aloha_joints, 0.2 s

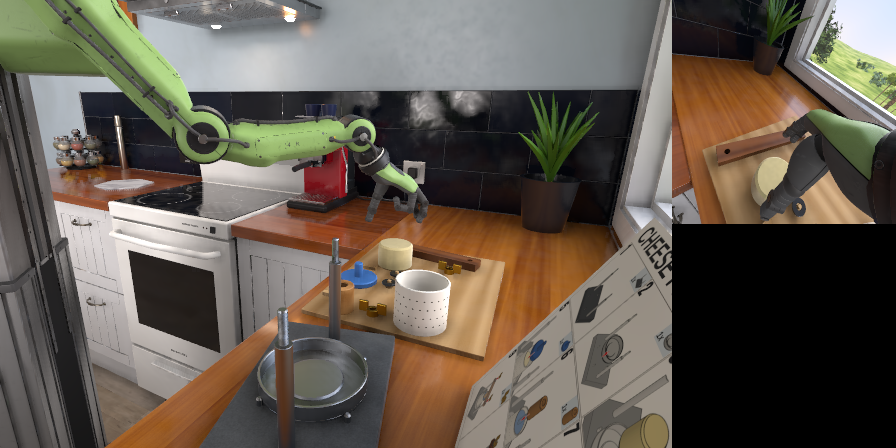R joints 34 -5 62 -57 13, 676 -86 128, 3 21 -98, 99 -13 0, 96, tips 15 -10 124, 24 104 125, 6 104 126, -10 40 66. Torso joints 940. Base. Camera 323 -895 373, 25 92 -29, 97 -26 1
[0.585, -0.086, 1.081, -0.999, 0.227, 1.00, 0.015, -0.010, 0.124, 0.024, 0.104, 0.125, 0.006, 0.104, 0.126, -0.010, 0.040, 0.066, 0.940, 0.000, 0.000, 0.000]

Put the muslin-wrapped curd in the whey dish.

[0.586, -0.085, 1.078, -0.997, 0.227, 1.00, 0.015, -0.010, 0.124, 0.024, 0.104, 0.125, 0.006, 0.104, 0.126, -0.010, 0.041, 0.065, 0.940, 0.000, 0.000, 0.000]
